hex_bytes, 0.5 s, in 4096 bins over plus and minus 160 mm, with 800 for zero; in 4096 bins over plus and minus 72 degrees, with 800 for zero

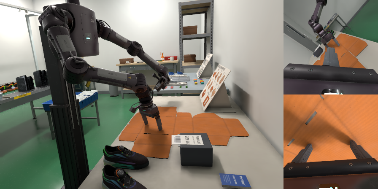R 33 407 958, 20 97 16, -63 0 78, 104. L 85 270 1296, -40 6 -92, -54 79 29, 0. Base. Camera 1224, -2 23 97, 100 7 0

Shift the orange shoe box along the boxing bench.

8D895A7C38008008000DF7FD8017FF800800800FEE804800800
